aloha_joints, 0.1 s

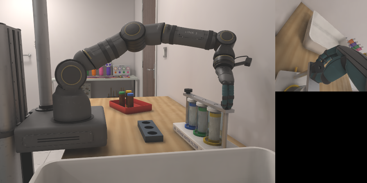R joints -8 55 -43 56 -3 84 99, 534 -208 181, 1 0 -100, -50 -86 -1, 27, tips 13 17 104, 21 57 105, 5 57 105. Torso joints 583. Base. Camera 144 -812 328, 18 97 -16, 98 -19 0
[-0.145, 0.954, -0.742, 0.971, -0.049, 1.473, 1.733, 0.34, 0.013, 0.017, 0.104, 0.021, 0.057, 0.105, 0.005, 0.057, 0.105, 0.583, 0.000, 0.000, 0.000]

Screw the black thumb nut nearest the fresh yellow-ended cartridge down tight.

[-0.153, 0.946, -0.740, 0.986, -0.058, 1.458, 1.709, 0.17, 0.013, 0.019, 0.104, 0.020, 0.056, 0.105, 0.005, 0.057, 0.105, 0.583, 0.000, 0.000, 0.000]
